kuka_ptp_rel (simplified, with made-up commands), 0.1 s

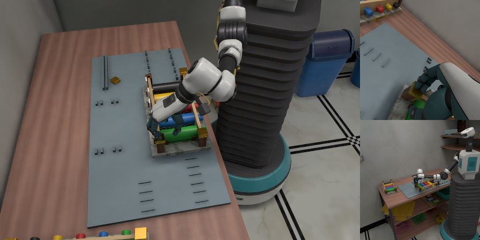R joints 38 -12 62 -44 -84 65, 603 -211 927, 1 0 -100, 49 -87 1, 33, tips 15 22 124, 23 71 125, 7 71 125, -10 40 66, -22 39 59. Torso joints 408. Base. Camera 1144 32 1621, -64 -24 -73, -34 94 -1

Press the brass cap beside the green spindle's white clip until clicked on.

PTP_REL {A1 -0.02, A2 0.05, A3 -0.65, A4 0.00, A5 0.48, A6 0.43}
GRIP(33.6)
SET_middle({middle_x -1.1, middle_y 0.1, middle_z -0.2})
